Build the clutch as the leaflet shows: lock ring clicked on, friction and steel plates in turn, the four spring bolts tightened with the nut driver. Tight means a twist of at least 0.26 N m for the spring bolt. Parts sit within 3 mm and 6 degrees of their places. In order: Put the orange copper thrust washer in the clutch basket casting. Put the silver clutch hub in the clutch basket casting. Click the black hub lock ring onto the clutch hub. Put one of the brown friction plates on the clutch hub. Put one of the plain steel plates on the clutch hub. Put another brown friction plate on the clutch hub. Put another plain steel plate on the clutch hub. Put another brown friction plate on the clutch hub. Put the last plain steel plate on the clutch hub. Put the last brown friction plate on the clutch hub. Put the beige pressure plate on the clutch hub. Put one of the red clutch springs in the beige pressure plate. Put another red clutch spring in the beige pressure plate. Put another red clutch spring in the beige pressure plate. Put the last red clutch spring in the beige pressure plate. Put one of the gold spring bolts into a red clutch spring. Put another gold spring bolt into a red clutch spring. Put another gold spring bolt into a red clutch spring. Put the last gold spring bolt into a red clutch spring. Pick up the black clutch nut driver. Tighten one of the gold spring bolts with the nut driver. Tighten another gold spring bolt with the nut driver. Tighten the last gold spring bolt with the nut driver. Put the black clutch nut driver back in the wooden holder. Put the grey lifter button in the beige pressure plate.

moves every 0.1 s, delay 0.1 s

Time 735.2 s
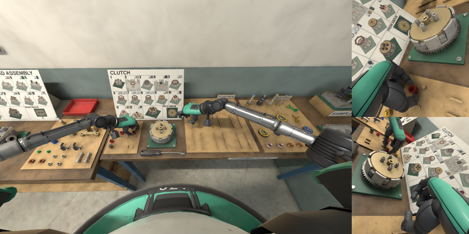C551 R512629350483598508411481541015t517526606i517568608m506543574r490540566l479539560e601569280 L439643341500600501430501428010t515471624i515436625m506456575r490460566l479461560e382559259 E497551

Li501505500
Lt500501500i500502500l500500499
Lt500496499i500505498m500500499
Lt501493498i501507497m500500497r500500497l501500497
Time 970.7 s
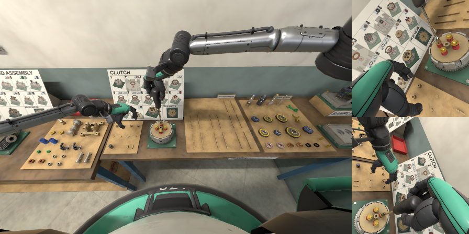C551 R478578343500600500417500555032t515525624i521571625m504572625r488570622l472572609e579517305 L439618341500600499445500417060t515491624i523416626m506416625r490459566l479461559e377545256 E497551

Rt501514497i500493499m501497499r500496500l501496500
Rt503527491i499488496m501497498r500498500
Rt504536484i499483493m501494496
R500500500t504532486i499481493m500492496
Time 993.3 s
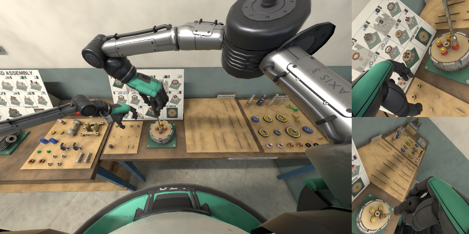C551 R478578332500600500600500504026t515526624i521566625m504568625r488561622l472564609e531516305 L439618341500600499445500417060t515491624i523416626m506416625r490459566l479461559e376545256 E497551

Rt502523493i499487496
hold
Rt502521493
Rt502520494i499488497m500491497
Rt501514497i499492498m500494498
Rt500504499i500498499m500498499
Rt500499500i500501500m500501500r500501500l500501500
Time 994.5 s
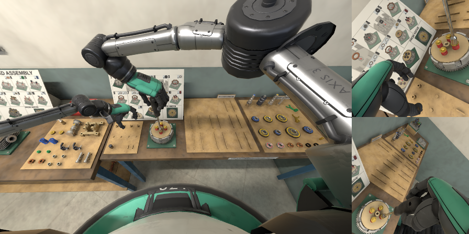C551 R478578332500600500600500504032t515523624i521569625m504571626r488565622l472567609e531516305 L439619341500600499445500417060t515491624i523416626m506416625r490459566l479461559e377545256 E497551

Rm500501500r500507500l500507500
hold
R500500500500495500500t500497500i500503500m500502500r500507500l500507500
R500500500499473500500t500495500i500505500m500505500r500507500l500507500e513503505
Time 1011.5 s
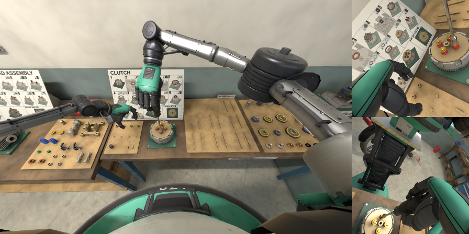C551 R479578331499600500476500403030t515524624i521569626m504569625r488569622l472573609e550535311 L439619341500600499445500417060t515491624i523416626m506416625r490459566l479461559e377545257 E497551

R499500500500508499500t501507498i500495498m500498499r500495500l500493500
R499500499500530499500t501517495i499492497m501497498
R500501499501550499500t503525492i499489496m501495498e552505497
R502500499501559500500t503527491i499486496m501493498
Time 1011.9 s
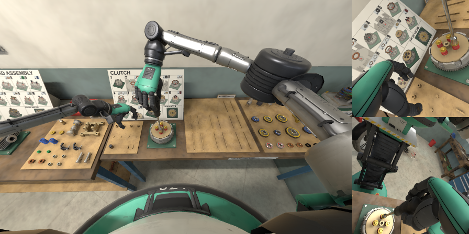C551 R479578331501600500459500409027t515526624i521567625m504568625r488563622l472566610e555536311 L439619341500600499445500417060t515491624i523416626m506416625r490459566l479461559e377545257 E497551

R501500499500560501500t504529489i499483495m500491497e555497490
R500501499500557501500t504532487i499481494m500490496
R498501500501554500500t504531487e536483489
R498501500501551500500t504531488i499479494m501488497r500498500l500498500
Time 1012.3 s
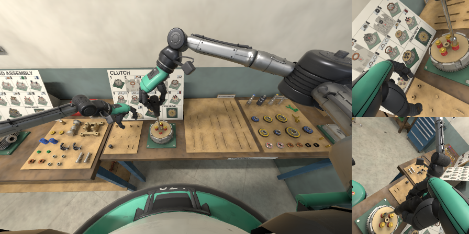C551 R479578331501600500402501480025t515528624i521567625m504568625r488563622l472565610e580533306 L439619341500600499445500417060t515491624i523416626m506416625r490459566l479461559e376545257 E497551

R498501500501547501500t504528489i499481494
R499501500500545501500t503525491i499483495m501489497
R500501500500546500500t503521493i499485496m500492497
R500501500501547499500t502517495i499488497m500493498
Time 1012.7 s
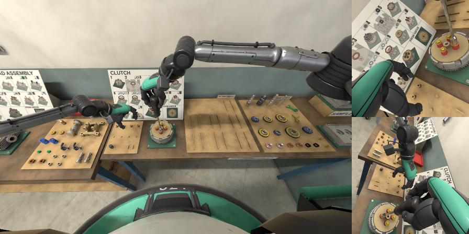C551 R478578331500600500408500539025t515528624i522567626m504568626r488561622l472563610e584527305 L439619341500600500445500417060t515491624i523416626m506416625r490459566l479461559e377545257 E497551

R499501500501551499500t502513496i499490497m500494498
R498501501501556499500t501511497i499491498
R498501501501559499500t501511498i499492498
R499500501501561499500t502516496i499490497m500494498e444497510
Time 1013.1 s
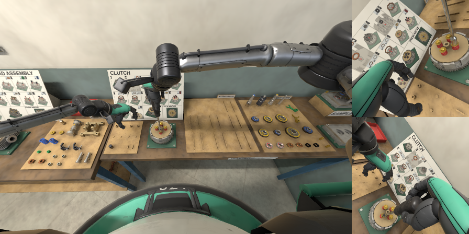C551 R478578331499600499459500591026t515527624i521567625m504568625r488561622l472563610e575524308 L439619341500600499445500417060t515491624i523416626m506416625r490459566l479461559e376545257 E497551

R500500501501561498500t503524493i499487496m500492498e441495506
R500500501500561498500t503524492i499486496e441481499
R500499501500561498500t503525492l500499500e442473493
R501499501501561498500t503524492m501492497
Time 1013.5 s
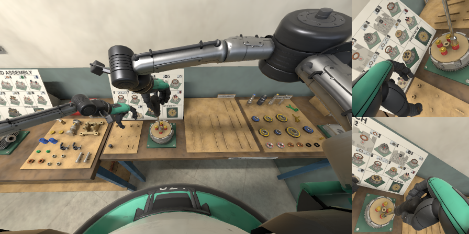C551 R477578331499600499544501590025t515527624i521566625m503567625r488561622l472563610e552519310 L439618341500600500445500417060t515491624i523416626m506416625r490459566l479461559e376545256 E497551

R501499500501561499500t502522493e459504493
R501499499500560499500t502520494i500487496e462500491
R501498500500545499500t502518495i500488497m500492497e473493491
R500498500500521499500t502516496i500489497m500493498
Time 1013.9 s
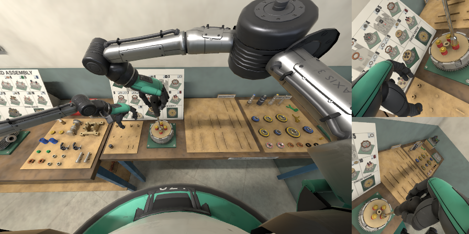C551 R478578332499600500598501522025t515527624i521567626m504567626r488561622l472562609e534517307 L439618341500600499445500417060t515491624i523416626m506416625r490459566l479461559e377545256 E497551

R500499500500505500500t502515496
R501499499t502514497i499490498m501494498
Ri499491498
Rt501513497i499492498
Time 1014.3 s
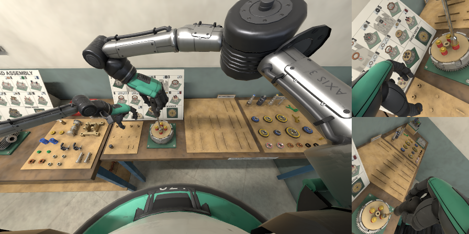C551 R478579332500600500600500503026t515526624i522566626m504567626r488561622l472562609e531517305 L439619341500600499445500417060t515491624i523416626m506416625r490459566l479461559e377545257 E497551

Rt500506499i500496499m500497499
Rt500500499i500500499m499500500
Rt500499500i500501500m500501500r500501500l500501500
Rt500499500i500502500m500502500r500502500l500502500
Rt500499500i500502500m500503500r500503500l500503500
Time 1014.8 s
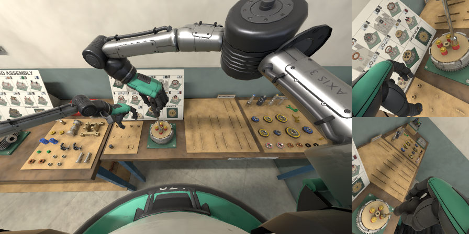C551 R478579332500600500600500503029t515524624i522567626m503568626r488561622l472562609e531517305 L439619341500600499445500417060t515491624i523416626m506416625r490459566l479461559e377545256 E497551

Rt500497500i500503500m500504500r500504500l500504500
Ri500504500r500509500l500509500
Rt500498500r500509500l500510500
Ri499501500l500507500
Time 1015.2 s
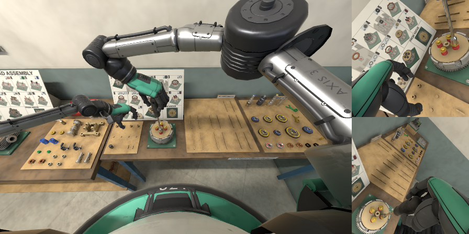C551 R478579332500600500600500503035t515522624i522571626m504572626r488566622l472567610e531517305 L439619341500600499445500417060t515491624i523416626m506416625r490459566l479461559e377545257 E497551

Rt500501500i499499500m500499500r500502500l500502500
R500500500500485500500t500495500i499504500m500504500r500505500l500505500e508503503
R500501500499461500500i500505500m500505500r500506500l500506500e520504507
R500501500499445500500e532503509
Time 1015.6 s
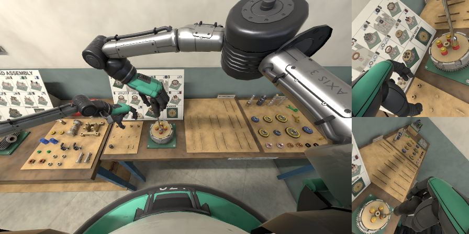C551 R478579332500600500599500511036t515521624i521572626m504573626r488573622l472575610e532517306 L439619341500600499445500417060t515491624i523416626m506416625r490459566l479461559e377545257 E497551

R500499500500440500500
R500499499500440501500m500501499
R500500499499440500500m500500499
R500501499499440500500e551490498
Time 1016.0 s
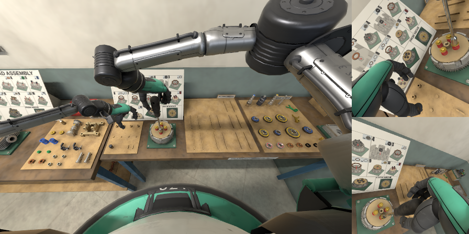C551 R477579332500600500557500582046t515517624i521577626m504577626r488578622l472580610e547516309 L439619341500600500445500417060t515491624i523416626m506416625r490459566l479461559e377545257 E497551

R500500499499440501500
R501500498499440501500
R501500498499440501500e552506490
R501500499499445501500
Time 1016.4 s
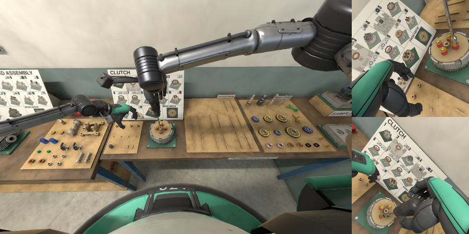C551 R477578331501600500473501596046t515516624i521577626m504577625r488578622l472580610e569514307 L439618341500600499445500417060t515491624i523416626m506416625r490459566l479461559e377545256 E497551

R501500500499451501500
R501500500499456501500
R501500501498457502500
R501499501498457502500
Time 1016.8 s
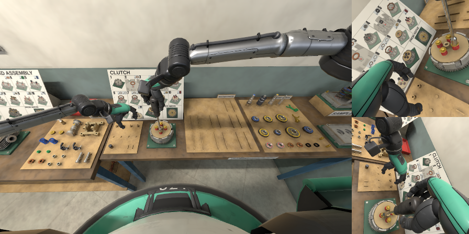C551 R478578331502600501414501552046t515516624i521577626m504577625r488578622l472580610e582518304 L439618341500600500445500417060t515491624i523416626m506416625r490459566l479461559e376545256 E497551

R500499501499457501500e496535505
R501500500499453500500e484543508
R502501499498448500500
R502499500498443501500
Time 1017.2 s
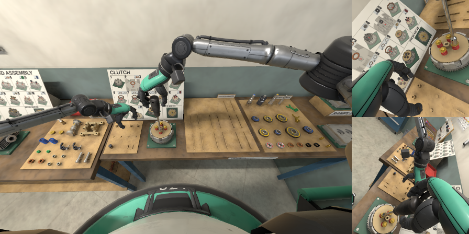C551 R478578331501600501401501489046t515516624i521577626m504577625r488578622l472580610e580531306 L439618341500600499445500417060t515491624i523416626m506416625r490459566l479461559e376545256 E497551

R501500500499440500500t500502500i500497500m500499500r500498500
R500499500499439500500t500505500i500495500m500495500r500495500l500496500e442499509
R499499500499441500500t500507500i500494500m500494500r500493500l500495500
R500498500499460499500t500511500i500494500m500489500r500489500l500490500
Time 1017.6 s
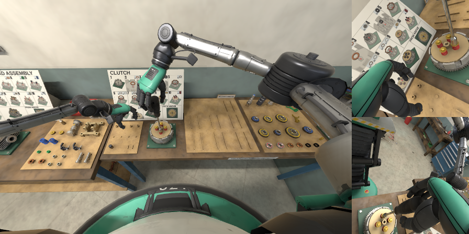C551 R479579331499600501443500418042t515518624i521574626m504576625r488576622l472579610e561537310 L439619341500600499445500417060t515491624i523416626m506416625r490459566l479461559e377545256 E497551

R500499500500483499500t500504500i500493500m500495500r500494500l501490500
Rt500504500i500494500m500495500r500495500l501496500
R501499500500500499500t500503499i500497499m501500500r500495500l500494500
Rt501517495i500492497m500496499
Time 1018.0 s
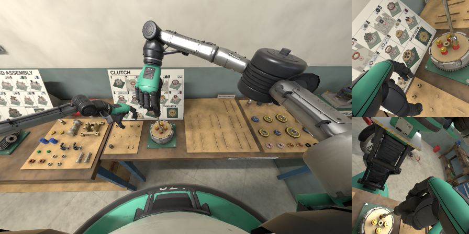C551 R479578331499600500476500403027t515525625i521567626m504568625r488567622l473569610e550536311 L439619341500600500445500417060t515491624i523416626m506416625r490459566l479461559e377545257 E497551

R500500500500502499500t503530489i499486495m500493497
R499500499501518500500t503530488i499484494m500491496e519501501
R500500499501540500500t503529488i499482494m501489496r500499500l500499500
R502500499500553500500t503528489l500499500e554503496
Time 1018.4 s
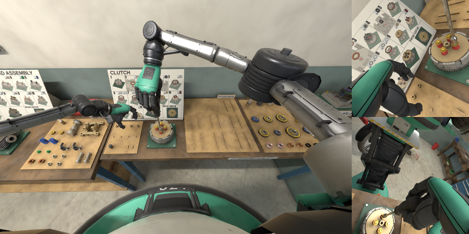C551 R479578331500600500466500406023t515530623i521566625m504568625r488563622l472565610e553536310 L439619341500600499445500417060t515491624i523416626m506416625r490459566l479461559e377545256 E497551

R502500499500557500500t503526491i500483495
R500500499500557500500t503523492i499485496m500490497
R498501500501556501500t502520493i499487496m500491497e544487488
R497501500501553501500t502518495i499489497m500492498
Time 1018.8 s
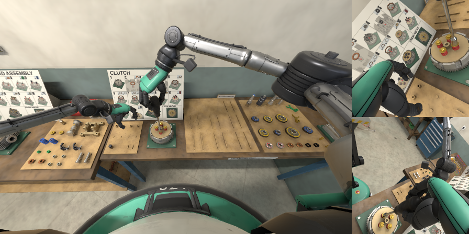C551 R479578331501600500409501458023t515529624i522566625m504567625r488562622l472564610e573536308 L439619341500600500445500417060t515491624i523416626m506416625r490459566l479461559e376545257 E497551

R498501500500549500500t502515496i500491498m500493498
R499501500500546500500t502513496m500494498
R500501500501545500500t502512496i499492498m500495498e503487498 Le500500500
R500501500501545500500t501511497i499493498
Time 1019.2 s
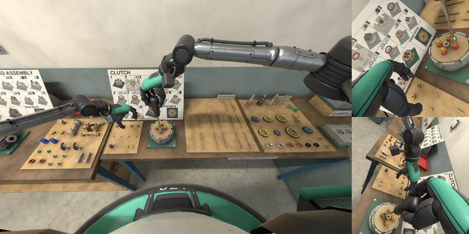C551 R478578331501600499404501529023t515528624i521566625m504567625r488562622l472564610e583527305 L439619341500600500445500417060t515491624i523416626m506416625r490459566l479461559e377545257 E497551

R499501500501549500500t501513497i499492498
R498501500501553499500t502520494i500489497m501494498
R498501501501556499500t503522493i500488497m501493498
R499500501501556499500t503522493m501492498r500499500l501499500e452494511
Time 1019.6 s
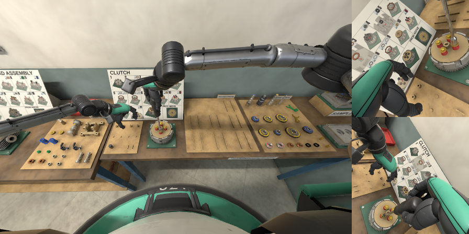C551 R478578331500600499446501584023t515528624i521565625m504567625r488562622l472564610e577524307 L439618341500600500445500417060t515491624i523416626m506416625r490459566l479461559e376545257 E497551

R499500501501556499500
R500500501501555498500t502520494e448501506
R500500500501538498500t502517495i499489497m500493497 Le500501500
R500500499500516499500t502515496i499491498m500493498e482499500
